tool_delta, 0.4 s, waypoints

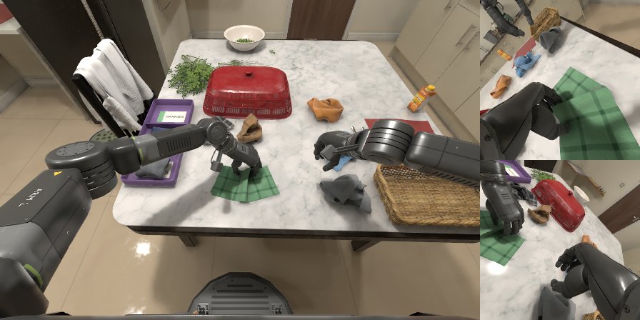R 241 496 363, 0 100 0, -21 0 98, 26, tips 15 27 124, 21 68 125, 4 68 125, -13 68 122, -28 70 110. L 19 624 409, -2 100 3, -100 -2 -1, 34, tips 15 -20 125, 22 -69 126, 3 -69 125, -12 -68 122, -28 -71 109. Base. Head 0 52. Camera 641, 0 80 60, 100 0 0

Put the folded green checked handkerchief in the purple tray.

R500500500500500500501t500500500i500500500m500500500r500500500l500500500 L549497494476475515494t500495499i500501499m500500500r500500500l500500500 B500500500 E499499
